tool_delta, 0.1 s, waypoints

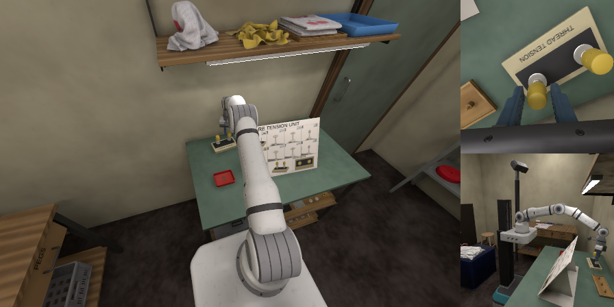R -7 720 819, 0 100 0, -100 0 6, 35. Base. Head -18 48. Camera 809, 0 74 67, 100 0 0

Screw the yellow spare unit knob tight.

R500501500500500501465 B500500500 E504499
